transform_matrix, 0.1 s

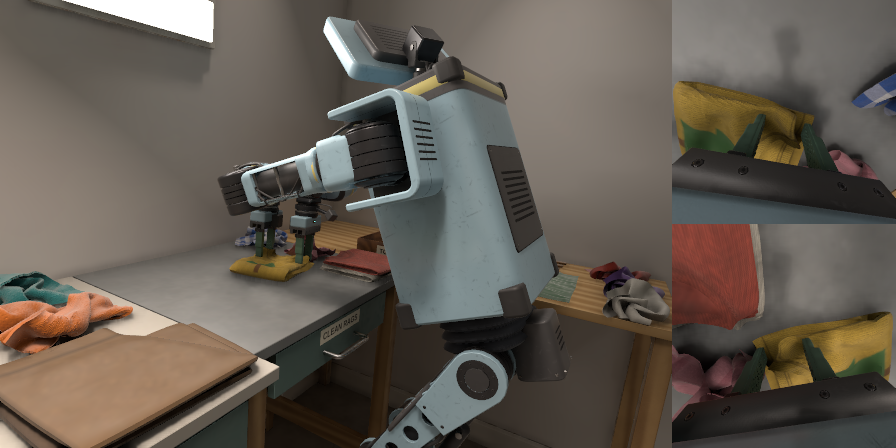R 419 -27 854, -3 6 -100, -25 97 7, 50. L 540 7 854, -2 7 -100, 26 -96 -7, 51. Base. Camera -325 909 1192, 55 -81 -19, -82 -57 7
right matrix: -0.968 -0.250 -0.027 0.419 -0.252 0.966 0.063 -0.027 0.011 0.068 -0.998 0.854; gripper: 0.050
left matrix: 0.965 0.261 -0.020 0.540 0.262 -0.963 0.066 0.007 -0.002 -0.069 -0.998 0.854; gripper: 0.051
base: 0.000 0.000 0.000

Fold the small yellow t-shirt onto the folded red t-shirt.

right matrix: -0.968 -0.250 -0.027 0.419 -0.251 0.966 0.063 -0.027 0.010 0.068 -0.998 0.851
left matrix: 0.965 0.261 -0.019 0.540 0.262 -0.963 0.066 0.007 -0.001 -0.068 -0.998 0.851
